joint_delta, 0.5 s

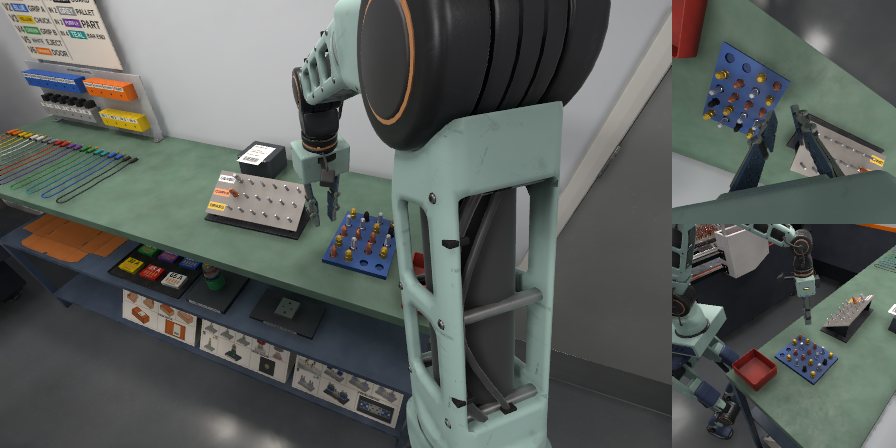R joints -14 18 -6 97 -1 59 -8, 530 73 126, 11 -2 -99, -29 96 -5, 27. Torso joints 297. Base. Camera 3 123 562, 74 -11 -66, -15 -99 0

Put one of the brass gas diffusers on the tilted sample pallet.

R560505490569531487420500 B500500500
